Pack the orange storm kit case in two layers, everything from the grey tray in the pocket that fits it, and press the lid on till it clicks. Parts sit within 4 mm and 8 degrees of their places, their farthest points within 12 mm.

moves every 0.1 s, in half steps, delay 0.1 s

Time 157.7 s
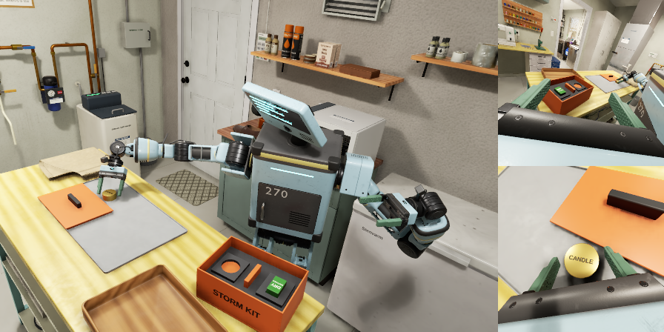C527 R358721586498575434400500503083e435682636 L607645476402508484483496599110e682706522

hold
hold
hold
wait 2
R498486499500500500494
R498460499
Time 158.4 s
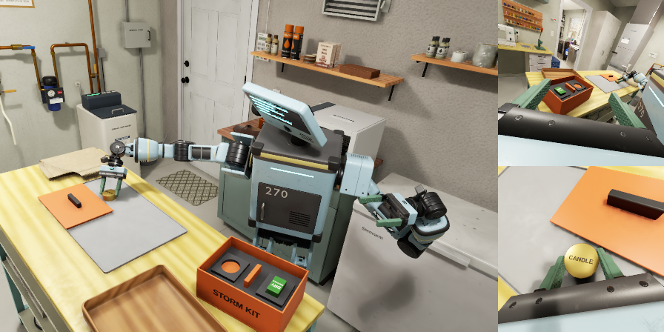C527 R358721586498575434400500503059e435682636 L607645476402508484483496599110e682706522

R505432491
R514410480501500498500
R528408463e499482507
R544424446e504498508
R556446432502498501500e510506510
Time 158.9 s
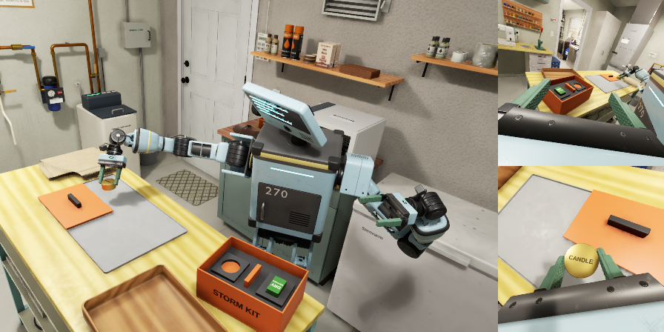C527 R361703581498576435400501504058e434677638 L607645476402508484483496599110e682706522

R565464424
R570476418501498498500
R570484418
R569490417e497498497
R570490418500500500500e494498492
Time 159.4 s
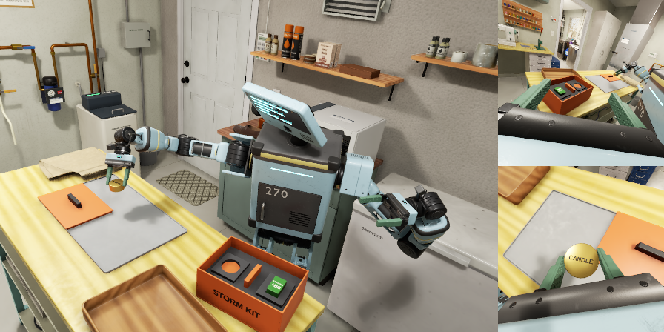C527 R378693560499577436400500503058e436677640 L607645476402508484483496599110e682706521

R571490416e487494484
R572492419503498500500e484488482
R573486420e479482475
R575492422e477480471
R578490424500500500500e477482468
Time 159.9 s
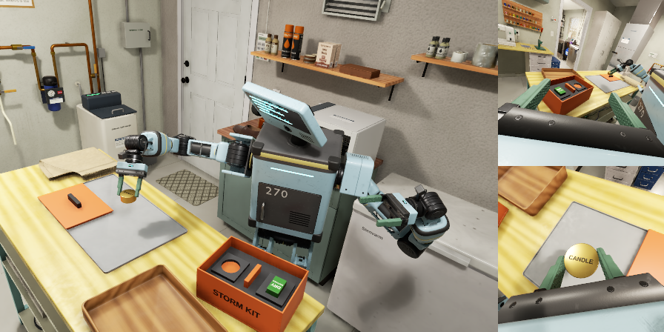C527 R398690538499578437400500502058e433674636 L607645476402508484483496598110e682706522

R579490426501500498500e474476463
R580492428503498500500e472474456
R581488430e473468452
R583492434e472470443
R586490433501500498500
